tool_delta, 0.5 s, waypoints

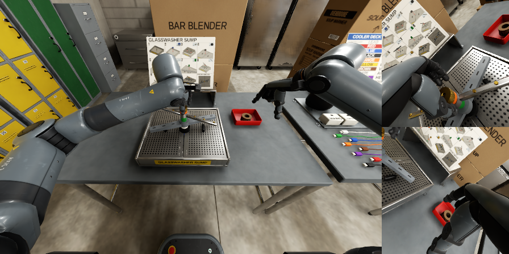R 299 300 415, 0 100 1, -32 -1 95, 69, tips 17 -13 122, 29 101 125, 6 44 75, -13 40 67. L -26 333 461, 0 100 1, -22 1 -97, 53, tips 17 -12 124, 27 -82 125, 6 -82 125, -13 -40 67. Base. Head 0 45. Camera 554, 0 71 71, 100 0 0

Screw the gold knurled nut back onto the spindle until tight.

R499500501500500500501t500500500i501503499m500500499r500500500 L494505499499500500497t500498500i500503500m500503500r500500500 B500500500 E501500
